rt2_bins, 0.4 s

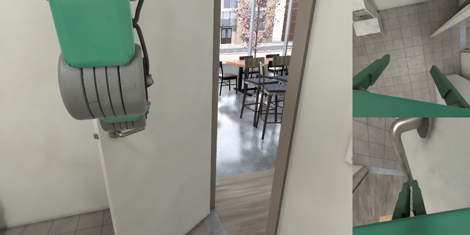R 608 -295 986, 30 -8 -95, 84 49 22, 8. L 372 344 1128, 24 -5 -97, -41 -91 -5, 104. Base. Camera -310 -266 1358, 92 -20 -35, -22 -97 -4

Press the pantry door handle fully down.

0 123 133 87 128 129 128 234 128 128 128 128 128 128 0 128 128 128
